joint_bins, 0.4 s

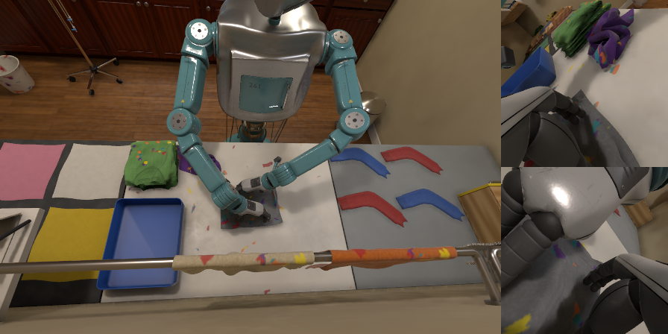R joints 70 15 -74 53 92 -53 -67, 595 -45 19, 19 -1 -98, 3 100 0, 92, tips 15 -7 125, 21 100 125, 4 100 125. L joints 86 11 -109 74 107 -33 -36, 485 -53 19, 0 -1 -100, -8 100 -1, 92, tips 15 7 124, 21 -100 125, 4 -100 125. Torso joints 300. Base. Camera 812 -132 905, -45 9 -89, 2 100 9

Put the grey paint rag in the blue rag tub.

127 126 129 124 128 129 125 239 128 128 128 128 126 128 129 127 128 126 127 129 125 128 128 126 236 128 126 128 128 130 128 128 130 128 128 128 128 128
